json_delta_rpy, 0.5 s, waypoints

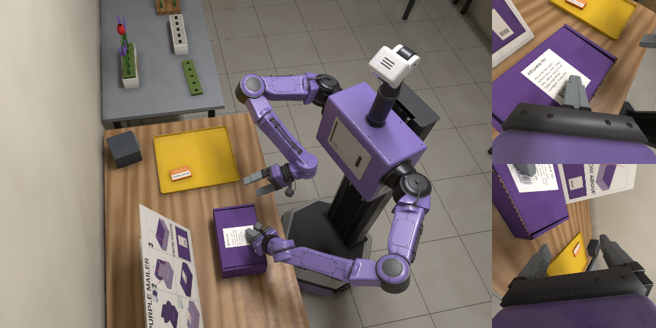R 449 -90 963, 82 -30 -50, 47 -17 87, 94. L 527 31 876, 14 -76 -64, -98 -18 0, 0. Base. Camera 911 557 2274, -31 -47 -83, -87 49 5

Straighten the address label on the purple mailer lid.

{"right": {"position": {"x": 1.2, "y": 0.1, "z": -0.9}, "rotation": {"roll": -0.1, "pitch": 0.1, "yaw": 0.1}}, "left": {"position": {"x": 4.3, "y": 14.8, "z": 21.9}, "rotation": {"roll": 0.3, "pitch": 0.5, "yaw": 0.0}}, "base": {"forward": -0.1, "left": 0.0, "turn_left": 0.0}}
